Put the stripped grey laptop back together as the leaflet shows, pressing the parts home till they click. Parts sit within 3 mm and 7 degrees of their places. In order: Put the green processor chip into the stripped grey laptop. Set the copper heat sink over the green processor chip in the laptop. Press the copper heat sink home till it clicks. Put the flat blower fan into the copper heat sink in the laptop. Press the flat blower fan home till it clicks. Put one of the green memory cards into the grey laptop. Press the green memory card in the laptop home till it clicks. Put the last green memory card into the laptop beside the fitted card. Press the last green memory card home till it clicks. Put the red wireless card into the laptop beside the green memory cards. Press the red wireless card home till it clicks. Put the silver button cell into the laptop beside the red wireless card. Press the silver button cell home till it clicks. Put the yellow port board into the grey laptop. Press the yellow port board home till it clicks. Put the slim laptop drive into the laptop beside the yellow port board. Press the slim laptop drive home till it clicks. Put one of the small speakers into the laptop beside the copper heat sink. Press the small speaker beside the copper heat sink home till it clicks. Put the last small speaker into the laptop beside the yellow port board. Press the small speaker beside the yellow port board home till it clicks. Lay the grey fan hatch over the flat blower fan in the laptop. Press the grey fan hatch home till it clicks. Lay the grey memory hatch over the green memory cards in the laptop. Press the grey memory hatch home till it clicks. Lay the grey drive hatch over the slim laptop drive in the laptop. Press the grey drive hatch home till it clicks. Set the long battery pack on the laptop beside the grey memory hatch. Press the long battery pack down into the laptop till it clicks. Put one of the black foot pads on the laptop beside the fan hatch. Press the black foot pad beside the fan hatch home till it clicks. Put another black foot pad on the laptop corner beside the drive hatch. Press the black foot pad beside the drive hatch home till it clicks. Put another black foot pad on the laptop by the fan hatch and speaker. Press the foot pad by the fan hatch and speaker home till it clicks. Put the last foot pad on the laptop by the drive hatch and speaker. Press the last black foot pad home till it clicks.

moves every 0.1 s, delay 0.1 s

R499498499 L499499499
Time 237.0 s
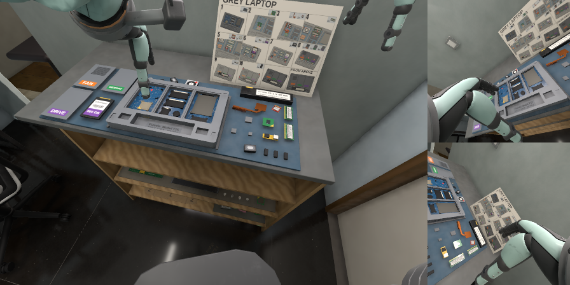C554 R567533334500600500484500599081t513490603i518589604m503590605e622522269 L471549321500600500516500401081t513510603i518411604m503410605e403512276 E491544

E508499
E524497
L499498498 E538494
E536495
hold
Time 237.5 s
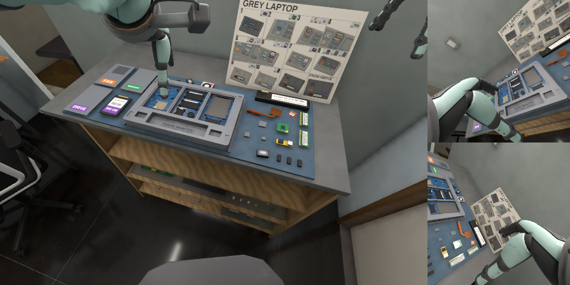C553 R577533326500600500494500600081t513490603i518589604m503590605e626522256 L481549324500600500506500400081t513510603i518411604m503410605e409512286 E497543

hold
hold
hold
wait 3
R499495497 L499496498e499492496
R499487496501500500500e499490499 L499488497501500500500e501474488
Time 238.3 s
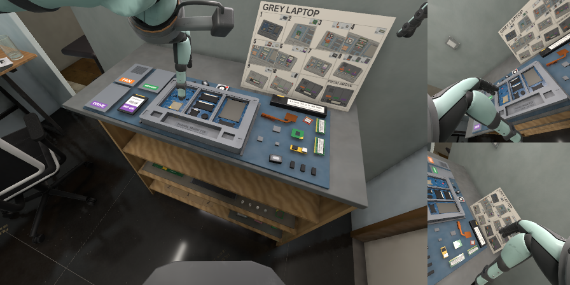C553 R582533322500600500500500600081t513490603i518589604m503590605e627522249 L486550324500600500500500400081t513510603i518411604m503410605e412512291 E500543

R499479496e499482498 L499479497e502463483
R499477497e498479500 L499476497e503463484
R499480499e498480502 L499480498e503469488
R498488501e499484502 L499488501e503477492
R498497503499500500500e499492502 L499497502499500500500e502488496
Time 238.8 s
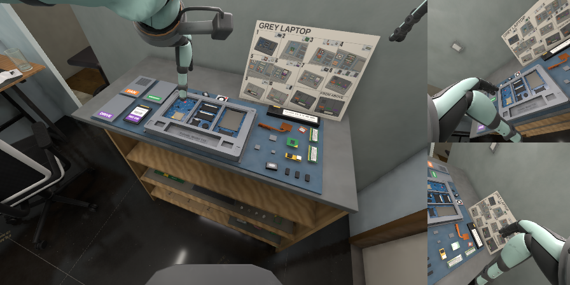C550 R582534326500600501500499600081t513490603i518589604m503590605e627523253 L486550329500600501500501400081t513510603i518411604m503410605e413504288 E500543

Le501498499
L499499501
hold
hold
B501501499
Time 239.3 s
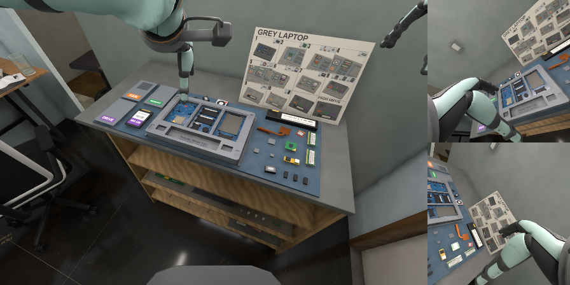C550 R582536328500600500500500600081t513490603i518589604m503590605e626524254 L486552331499600500500500400081t513510603i518411604m503410605e414503287 E500543

B505506493
B513514483
B523523471
B531531461
B537537454
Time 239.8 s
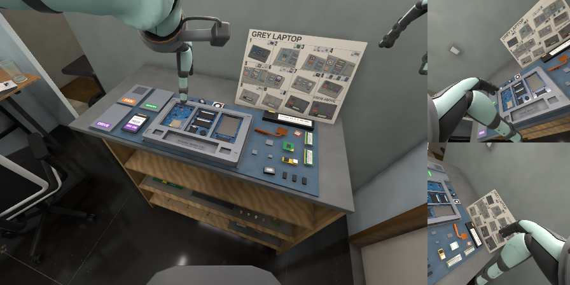C550 R581536329499600500500500600081t513490603i518589604m503590605e624524257 L485551331499600500500500400081t513510603i518411604m503410605e411504290 E500543

B542540449
B544542446
B543543446
B541540449
B538536454
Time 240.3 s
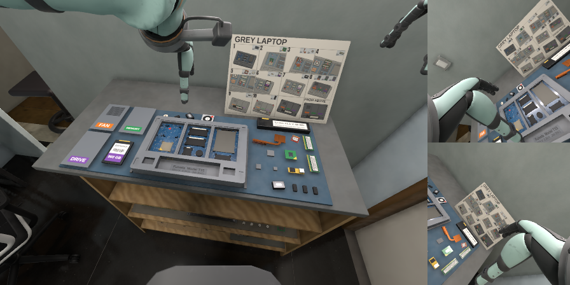C550 R582536328500600500500500600081t513490603i518589604m503590605e627524254 L486552331500600500500500400081t513510603i518411604m503410605e414503287 E500543

B531531461
B523524470
B515515481
hold
hold
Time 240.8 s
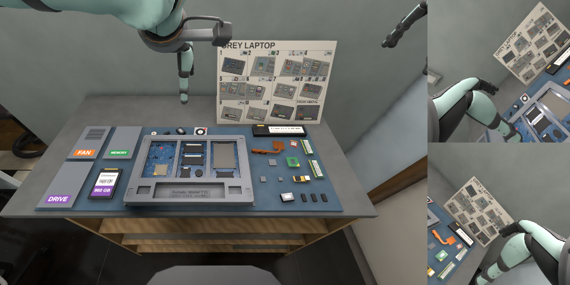C550 R582535327500600500500500600081t513490603i518589604m503590605e628523252 L486552330500600500500500400081t513510603i518411604m503410605e415503286 E500543

hold
hold
hold
hold
L497499500500500499500
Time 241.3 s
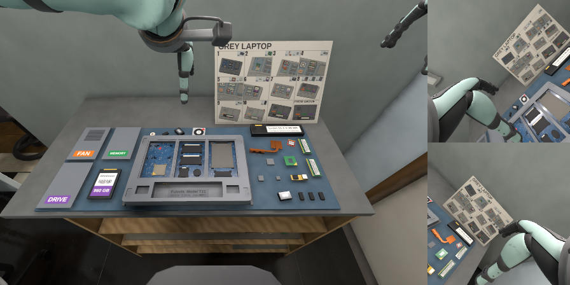C550 R582536328499600500500500600081t513490603i518589604m503590605e626524255 L486552331499600500500500400081t513510603i518411604m503410605e413503288 E500543

hold
hold
hold
hold
hold
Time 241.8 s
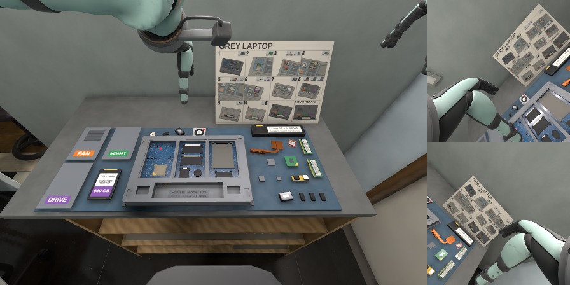C550 R582535328500600500500500600081t513490603i518589604m503590605e626524254 L486551330500600500500500400081t513510603i518411604m503410605e413503288 E500543

hold
hold
hold
L495500498
L488502498
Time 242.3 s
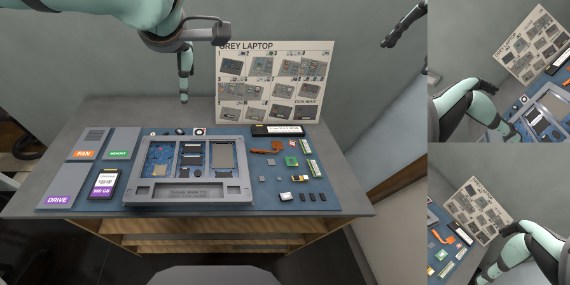C550 R582535328500600500500500600081t513490603i518589604m503590605e626524254 L486552330500600500500500400081t513510603i518411604m503410605e413503287 E500543

L479505499
L470510499
L460517499
L454523499
L453526498
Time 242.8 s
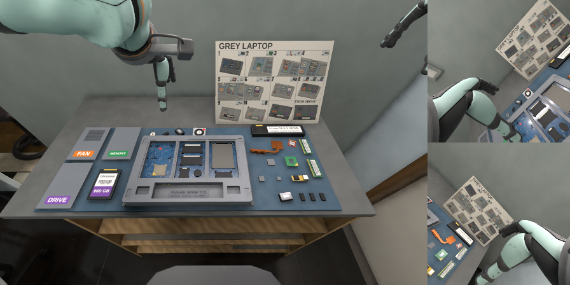C550 R582536328499600500500500600081t513490603i518589604m503590605e626524254 L473557330500600500500500400081t513510603i518411604m503410605e401508283 E500543

L454528498
L454529499
L454529499
L454527498
L454525498
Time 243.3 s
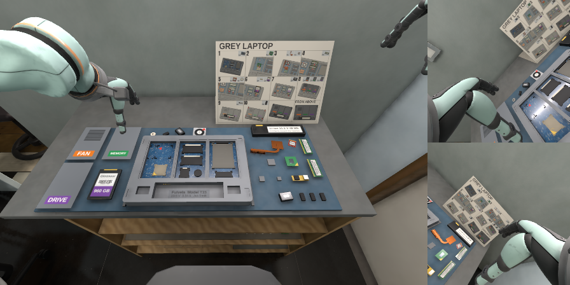C550 R582535328500600500500500600081t513490603i518589604m503590605e627524254 L447574330500600500500500400081t513510603i518411604m503410605e382521270 E500543

L453523499
L453518499
L460511499
L469505499
L480502499
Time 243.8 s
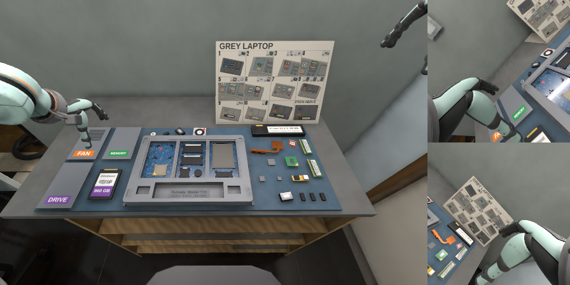C550 R582535328500600500500500600081t513490603i518589604m503590605e627524254 L422585330500600500500500400081t513510603i518411604m503410605e372527253 E500543

L490500499
L496498499
hold
hold
hold
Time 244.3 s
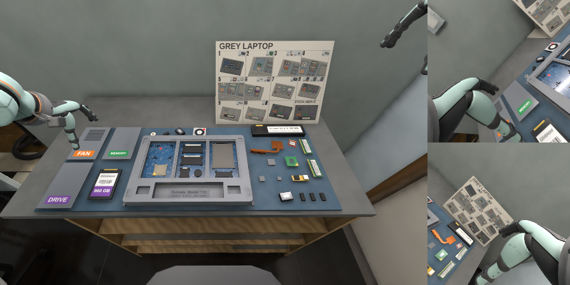C550 R582535328500600500500500600081t513490603i518589604m503590605e627524254 L416586330500600500500500400081t513510603i518411604m503410605e371527249 E500543

hold
hold
L501498498
hold
L500498499
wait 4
Ri501500500m501500500
Ri502500500
Rm502500500
hold
hold
hold
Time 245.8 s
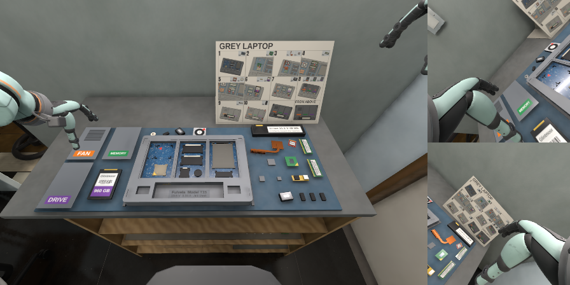C550 R582535328500600500500500600081t513490603i520589604m505590605e627524254 L416586330500600500500500400081t513510603i518411604m503410605e371527249 E500543

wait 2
R498500498499500501500
R494502498498499503500
R488506497496497505500
R482510494493495509500
R476512492489494512500
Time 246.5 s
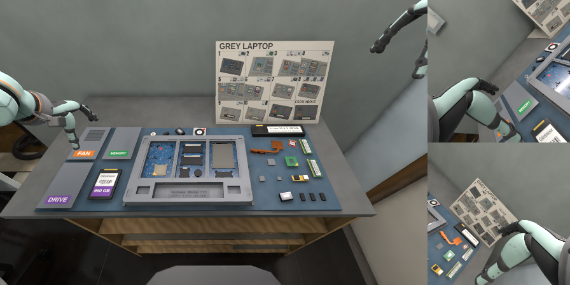C550 R578538327494600495496505600081t513490603i520589604m506590605e627524255 L416586330500600500500500400081t513510603i518411604m503410605e371527249 E500543

R470513489486493515500e498513516
R466513485484493518500
R463513481481492521500
R460509477478491525500
R460503473474490528500e497527519
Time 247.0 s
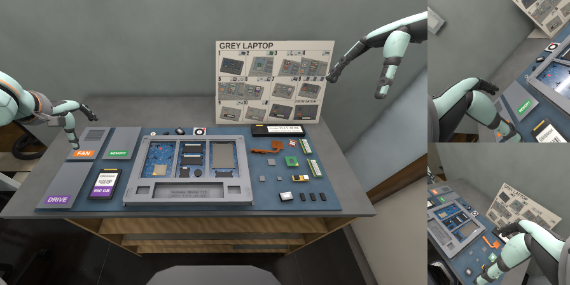C550 R559545318465586462476531592081t513490603i520589604m506590605e626530262 L417586330500600500500500400081t513510603i518411604m503410605e371527249 E500543

R464495471471490531500e497533517
R470487471467490533500e496538516
R479477472464490536500
R491468477462490538500
R504459487461492538500
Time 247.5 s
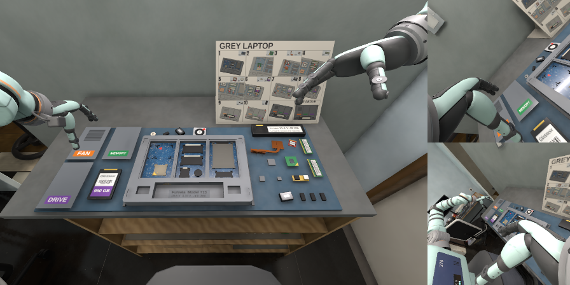C550 R542534301443507418430548553081t513490603i520589604m506590605e624553271 L417586330500600500500500400081t513510603i518411604m503410605e371527249 E500543

R512453501459497536500e496536499
R515448518456502532500e498523497
R514446535452506526500e499510498
R515450549446506521500e500500500
R518458559441503520500e502497498
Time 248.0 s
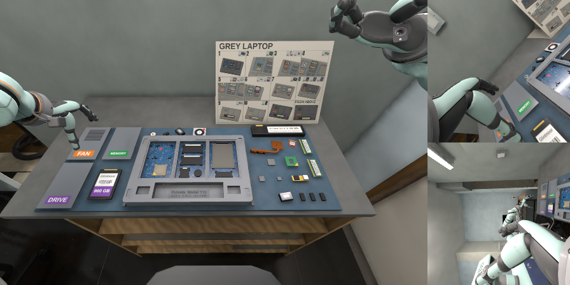C550 R548507313458425449409534524081t513490603i520589604m506590605e622563270 L416586330500600500500500400081t513510603i518411604m503410605e371527249 E500543

R522471566437501521500e502497498
R525488569435497522500e502495498
R525508568433494524500e502494498
R521525562432492525500
R515541552432490526500
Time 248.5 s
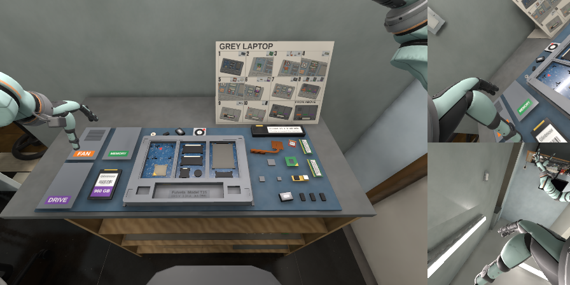C550 R562500353494419558400502492081t513490603i520589604m506590605e624560270 L416586330500600500500500400081t513510603i518411604m503410605e371527249 E500543

R508553539433489526500
R501560524434489526500
R495564509435490524500e501495500
R490567495438492519500e500496501
R490570486444493510500e499498502
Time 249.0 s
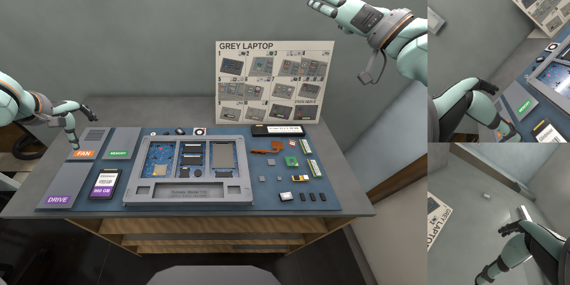C550 R563536370491528596415448507081t513490603i520589604m506590605e625557268 L417586330500600500500500400081t513510603i518411604m503410605e371527249 E500543

R493573481453493499500e497502505
R497572477461491491500e496505506
R500566474467489487500e495506507
R502557472472487487500e494507508 L500498499
R503549470476486488500e494507508
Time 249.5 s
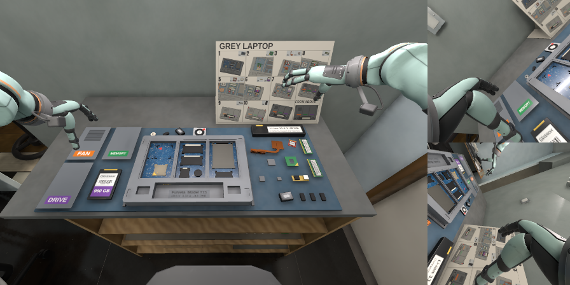C550 R561578356487588545408472528081t513490603i520589604m506590605e624559270 L416586330500600500500500400081t513510603i518411604m503410605e371527249 E500543

R504540470479486489500e495506506
R505532472482487491500e495506506
R505525475485488493500e495505506
R504519479488489494500e496504505
R504514482491491496500e496504505
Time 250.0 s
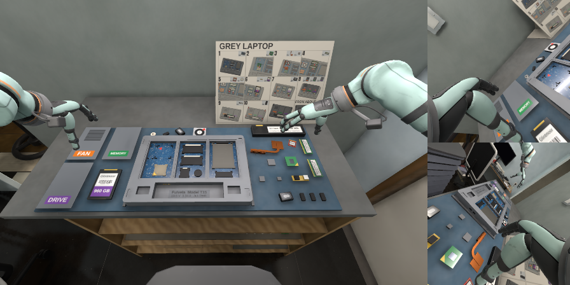C550 R564598340496599510401495509081t513490603i520589604m506590605e622563272 L416586330500600500500500400081t513510603i518411604m503410605e371527249 E500543

R504509487493493497500e497503504
R503505491495495498500e497502504
R501502494497497499500
hold
hold
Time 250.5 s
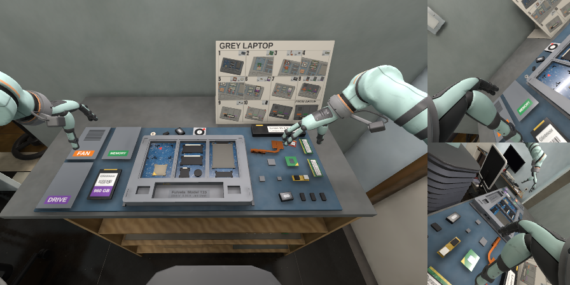C550 R565602335500600500400500499081t513490603i520589604m506590605e621564273 L416586330500600500500500400081t513510603i518411604m503410605e371527249 E500543

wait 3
R500497499
hold
hold
Ri500499501
R500502498t500506501i500491501m500494500
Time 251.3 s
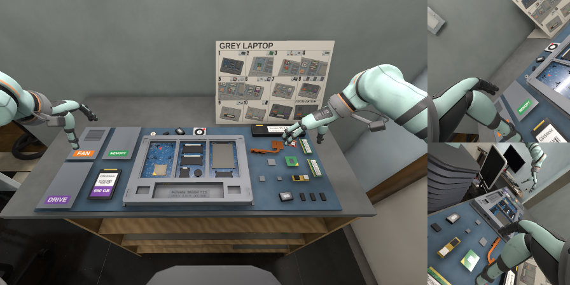C550 R565602335500600500400500499081t513490603i520589604m506590605e621563273 L416586330500600500500500400081t513510603i518411604m503410605e371527249 E500543

R500506498t500511501i500486501m500488500
R500512499t500512501m500488500
R501519499501500500500t500512500i500490499m500488500
R501527499t500511500i500496500m500489500
R500531499t500505500i500495500m500495500
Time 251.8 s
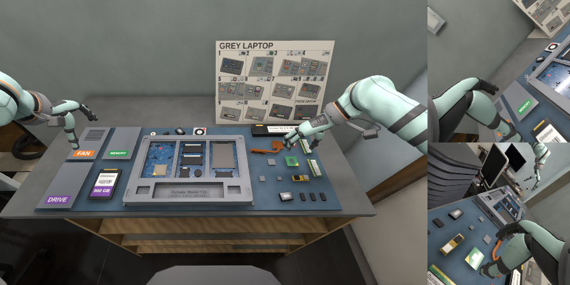C550 R565609335500600500400500499057t513504605i520573605m505575605e620567273 L416586330500600500500500400081t513510603i518411604m503410605e371527249 E500543

R500527499t500501500i500499500m500499500
R501520498t500504500i500496500m500499500
R500512498t500501500i500498500m500498500
R500506499t500502500
Rt500506500i500496500m500496500
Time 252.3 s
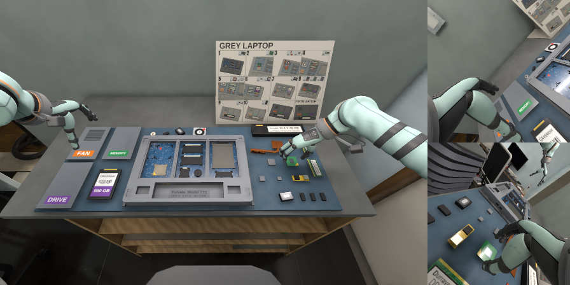C550 R565622335500600500400500499048t513509605i520569605m505570605e619574271 L416586330500600500500500400081t513510603i518411604m503410605e371527249 E500543

Rt500501500i501500500m500499500
Ri500501500
Ri500502500
Rt500498500
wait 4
R500502499500500501500
R500505499
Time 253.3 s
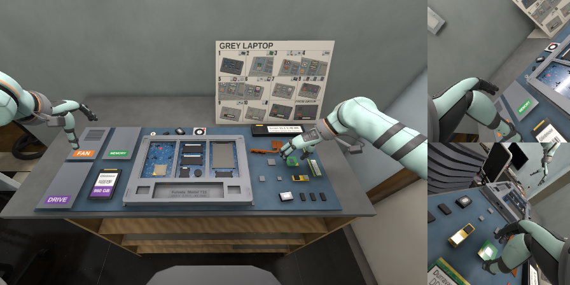C550 R565622335500600500400500499046t513510605i520569605m505569605e618574271 L416586330500600500500500400081t513510603i518411604m503410605e371527249 E500543

R500507499
R500507499
R500505499500501500500
R500502499
R500500499
